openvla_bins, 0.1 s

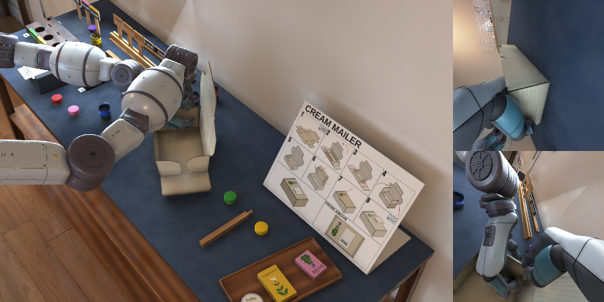R -132 -156 1876, 15 77 61, -8 -61 79, 0, tips 20 50 151, 31 64 154, 6 62 154. L -135 -111 1922, 83 20 52, -20 -76 62, 21, tips 22 -40 152, 30 -84 154, 6 -77 153. Base. Camera 1324, 0 -70 -71

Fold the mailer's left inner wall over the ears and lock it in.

128 130 130 128 128 128 1 128 128 128 128 128 128 128 128 128 129 128 128 128 128 128 46 128 127 128 128 129 128 128 128 128 128 128 128
